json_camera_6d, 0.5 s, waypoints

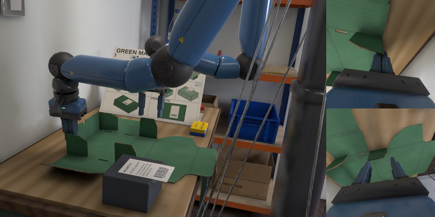R -43 15 1100, -8 99 10, 97 10 -24, 55. L -277 83 970, -3 89 46, -97 -14 20, 7. Base. Camera 437, 7 -96 -28
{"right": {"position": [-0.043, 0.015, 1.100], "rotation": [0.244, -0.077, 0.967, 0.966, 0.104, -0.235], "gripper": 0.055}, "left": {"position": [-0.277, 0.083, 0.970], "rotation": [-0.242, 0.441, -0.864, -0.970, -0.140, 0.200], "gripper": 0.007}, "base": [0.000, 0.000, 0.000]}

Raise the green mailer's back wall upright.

{"right": {"position": [-0.038, 0.024, 1.106], "rotation": [0.179, -0.122, 0.976, 0.897, 0.427, -0.111], "gripper": 0.068}, "left": {"position": [-0.274, 0.091, 0.971], "rotation": [-0.244, 0.439, -0.865, -0.970, -0.135, 0.204], "gripper": 0.000}, "base": [0.000, 0.000, 0.000]}
